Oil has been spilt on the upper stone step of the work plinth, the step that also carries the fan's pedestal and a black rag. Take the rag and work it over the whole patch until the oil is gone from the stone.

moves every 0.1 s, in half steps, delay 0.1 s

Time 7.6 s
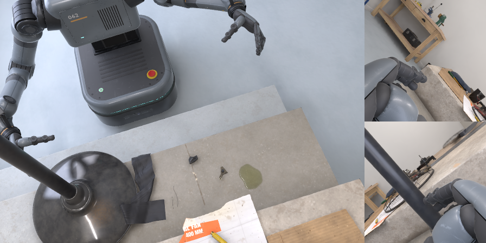C564 R358772355598518492493492401096t517487622i529606624m506607625r482607621e299804464 L519768447464506407407500536096t517513622i529394624m506393625r482393621e446803543

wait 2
Lr501511502
Lr504542495
Lr505563468
Lr504552450
Lr501525456
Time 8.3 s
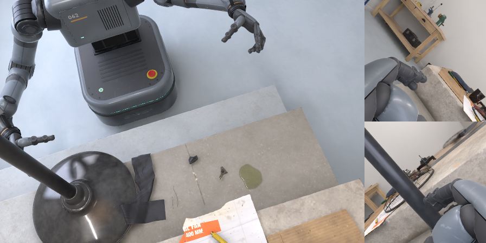C564 R358772355598518492493492401096t517487622i529606624m506607625r482607621e299804464 L520768447464506407407500536096t517513622i529394624m506393625r485422621e446803543

L500500500r500505478
Lr500501493
Lr500499495
L499498497499500502500
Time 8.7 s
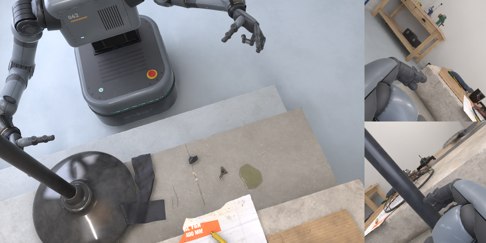C564 R358772355598518492493492401096t517487622i529606624m506607625r482607621e299804464 L520768447464506407407500536096t517513622i529394624m506393625r487461571e446803543

L496490494493502506500
L490476486486506514500e511500498
L486462475478512524500e520500499
L482450468471516536500e526500495
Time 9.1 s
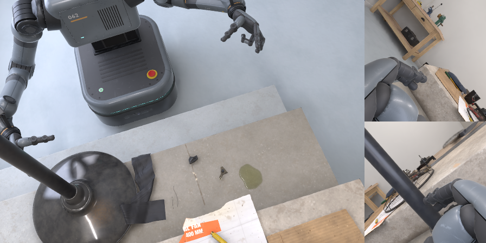C564 R357772355598518492493492401096t517487622i529606624m506607625r482607621e299804464 L518766445462499408408497538096t517513622i529394624m506393625r487460567e447804542

L480440462464520548500e531502491
L477434459462528560500e537502488
L479432455461534575500e544502487
L484436453461540586500e547500484
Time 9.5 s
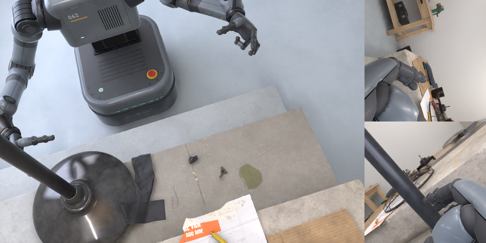C564 R357772355598518492493492401096t517487622i529606624m506607625r482607621e299804464 L514752438455462419420478555096t517513622i529394623m506393625r487460567e454804541

L488446448465548598500e550496481
L493462440473554610500e555494478
L494484427483560618500e558492477
L491510411493564624500e561486476
